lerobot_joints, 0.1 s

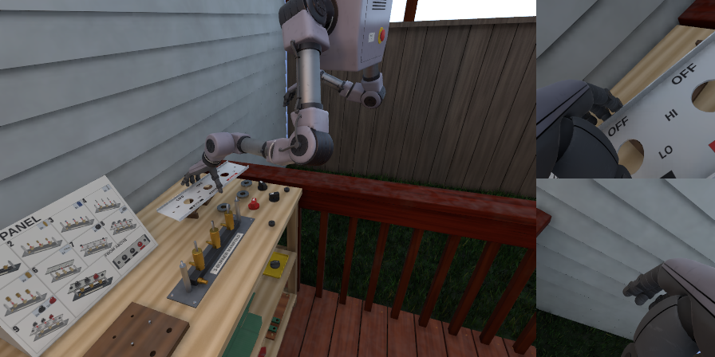R joints -13 21 129 14 -78 13, 399 -330 286, -1 0 -100, 100 0 -1, 96, tips 15 -12 123, 26 105 124, 5 106 125, -16 106 122, -40 102 103. L joints -27 25 112 12 -48 17, 345 383 156, 0 0 -100, -100 -6 0, 96, tips 18 14 122, 26 -107 122, 5 -106 123, -17 -118 115, -42 -113 95. Torso joints 692. Base. Camera -383 960 686, 53 -69 -49, -81 -59 -4
{"right_j1.pos": -13.2, "right_j2.pos": 21.2, "right_j3.pos": 129.3, "right_j4.pos": 14.0, "right_j5.pos": -77.8, "right_j6.pos": 13.4, "right_grip.pos": 100, "right_thumb_x.pos": 15.0, "right_thumb_y.pos": -12.1, "right_thumb_z.pos": 123.1, "right_index_x.pos": 25.9, "right_index_y.pos": 105.4, "right_index_z.pos": 124.4, "right_middle_x.pos": 5.0, "right_middle_y.pos": 106.3, "right_middle_z.pos": 125.3, "right_ring_x.pos": -16.1, "right_ring_y.pos": 106.2, "right_ring_z.pos": 121.7, "right_little_x.pos": -39.7, "right_little_y.pos": 102.0, "right_little_z.pos": 103.2, "left_j1.pos": -26.6, "left_j2.pos": 25.1, "left_j3.pos": 112.1, "left_j4.pos": 12.1, "left_j5.pos": -47.9, "left_j6.pos": 17.2, "left_grip.pos": 100, "left_thumb_x.pos": 18.1, "left_thumb_y.pos": 13.7, "left_thumb_z.pos": 121.7, "left_index_x.pos": 26.1, "left_index_y.pos": -106.5, "left_index_z.pos": 121.7, "left_middle_x.pos": 5.0, "left_middle_y.pos": -106.1, "left_middle_z.pos": 122.5, "left_ring_x.pos": -17.3, "left_ring_y.pos": -118.3, "left_ring_z.pos": 114.6, "left_little_x.pos": -42.1, "left_little_y.pos": -112.7, "left_little_z.pos": 95.5, "t1.pos": 692.2, "forward.pos": 0.0, "left.pos": 0.0, "turn_left.pos": 0.0}

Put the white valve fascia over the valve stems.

{"right_j1.pos": -13.1, "right_j2.pos": 21.0, "right_j3.pos": 129.3, "right_j4.pos": 13.8, "right_j5.pos": -77.8, "right_j6.pos": 13.3, "right_grip.pos": 100, "right_thumb_x.pos": 15.0, "right_thumb_y.pos": -12.0, "right_thumb_z.pos": 123.1, "right_index_x.pos": 25.9, "right_index_y.pos": 105.4, "right_index_z.pos": 124.4, "right_middle_x.pos": 5.0, "right_middle_y.pos": 106.3, "right_middle_z.pos": 125.3, "right_ring_x.pos": -16.1, "right_ring_y.pos": 106.2, "right_ring_z.pos": 121.8, "right_little_x.pos": -39.7, "right_little_y.pos": 102.0, "right_little_z.pos": 103.2, "left_j1.pos": -33.0, "left_j2.pos": 32.9, "left_j3.pos": 115.9, "left_j4.pos": 15.1, "left_j5.pos": -44.1, "left_j6.pos": 20.6, "left_grip.pos": 94, "left_thumb_x.pos": 19.2, "left_thumb_y.pos": -18.3, "left_thumb_z.pos": 126.6, "left_index_x.pos": 24.1, "left_index_y.pos": -89.2, "left_index_z.pos": 124.8, "left_middle_x.pos": 5.0, "left_middle_y.pos": -90.9, "left_middle_z.pos": 123.4, "left_ring_x.pos": -16.9, "left_ring_y.pos": -118.3, "left_ring_z.pos": 114.7, "left_little_x.pos": -42.0, "left_little_y.pos": -112.5, "left_little_z.pos": 95.0, "t1.pos": 692.3, "forward.pos": 0.0, "left.pos": 0.0, "turn_left.pos": 0.0}
